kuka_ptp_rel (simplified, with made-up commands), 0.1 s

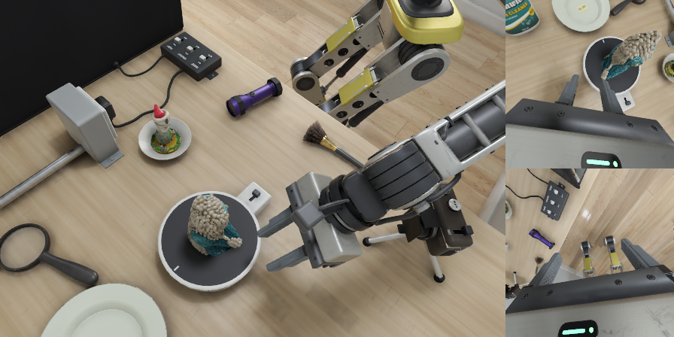R joints 121 8 -96 75 -59 97 -113, 431 12 346, 0 0 -100, 0 -100 0, 110. L joints 43 98 -64 72 116 -39 -24, 399 683 132, 57 11 -81, 19 -98 0, 40. Torso joints 345. Camera 474 828 604, -10 -51 -86, -100 6 8

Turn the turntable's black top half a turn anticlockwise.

L: PTP_REL {A1 -0.13, A2 -3.92, A3 0.26, A4 -4.09, A5 -0.56, A6 0.35, A7 -1.41}
L: GRIP(0.2)
